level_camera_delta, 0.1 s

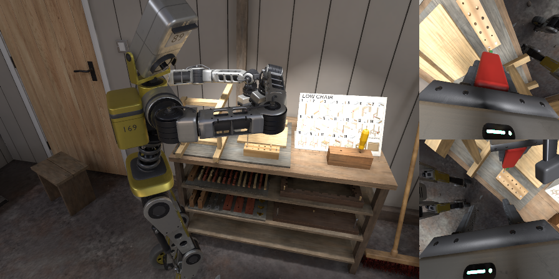R 178 544 1067, -22 94 27, 79 1 61, 58. L 166 640 1218, -2 100 2, -86 -1 -50, 42. Base. Camera 1620, -2 53 85, 100 4 0

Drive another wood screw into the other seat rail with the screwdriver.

R500500500 L500482499500500500490 B500500500
